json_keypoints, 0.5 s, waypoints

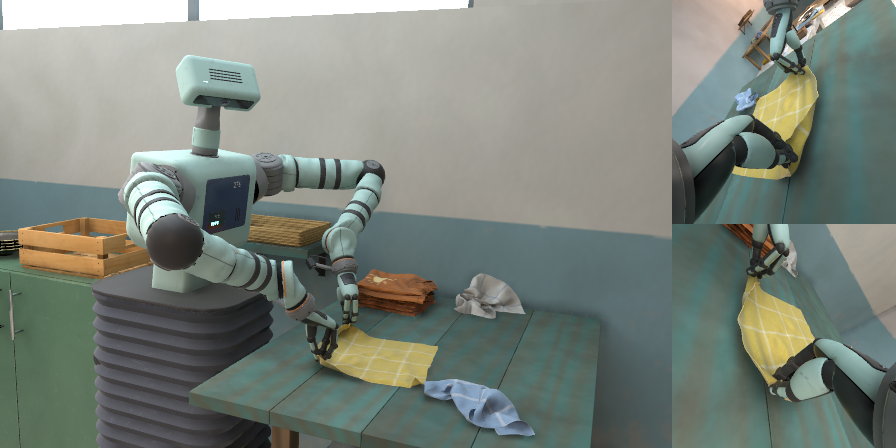R 406 -106 830, 1 1 -100, 70 72 1, 0, tips 13 32 105, 19 41 105, 3 39 106. L 379 100 844, 0 -1 -100, -69 72 -1, 0, tips 11 -44 103, 18 -38 103, 3 -42 107. Base. Camera 919 -1264 1324, -38 91 -16, 92 39 3
{"right": {"points": [405.0, -106.3, 950.2, 398.8, -112.7, 830.1, 412.7, -98.3, 830.3], "thumb": [12.9, 31.8, 105.3], "index": [18.8, 41.3, 105.3], "middle": [3.3, 39.0, 105.8]}, "left": {"points": [379.1, 100.8, 964.4, 372.4, 107.3, 844.3, 386.2, 92.8, 844.4], "thumb": [11.2, -43.6, 102.9], "index": [17.8, -37.8, 103.4], "middle": [2.8, -41.7, 106.7]}, "base": [0.0, 0.0, 0.000]}

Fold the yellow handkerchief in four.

{"right": {"points": [416.7, -105.7, 972.8, 404.8, -112.5, 853.2, 418.8, -98.3, 852.7], "thumb": [13.5, 43.9, 101.3], "index": [17.4, 34.8, 103.2], "middle": [3.4, 35.5, 104.0]}, "left": {"points": [394.1, 101.9, 976.7, 382.4, 108.5, 857.0, 396.2, 94.0, 856.5], "thumb": [18.1, -75.4, 81.0], "index": [14.7, -18.3, 90.6], "middle": [5.1, -25.6, 96.6]}}
